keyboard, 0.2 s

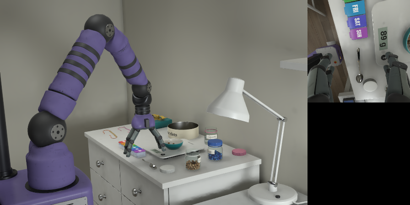R -58 555 1687, 0 100 0, 94 0 35, 126, tips 19 -73 147, 18 74 147, -18 74 147, -18 -73 147. Camera 1426, -1 21 98, 100 4 0

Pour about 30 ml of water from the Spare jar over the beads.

-
